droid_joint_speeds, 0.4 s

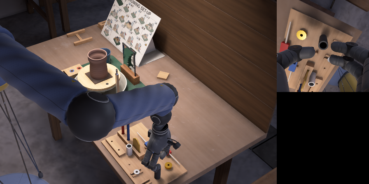R joints 95 79 -124 106 -61 -7 -86, 551 -623 869, 0 0 -100, -93 -36 0, 29, tips 0 -27 159, 15 25 160, -15 25 160. Torso joints 842. Base. Camera -58 -1430 2106, 41 64 -65, 84 -54 0

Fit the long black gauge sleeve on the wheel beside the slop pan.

[-0.26, -0.04, 0.13, -0.07, 0.13, -0.06, -0.01, 0.81, 0.000, 0.000, 0.000, 0.000, 0.000, 0.000, 0.000, 0.000, 0.000, 0.005, 0.000, 0.000, 0.000]
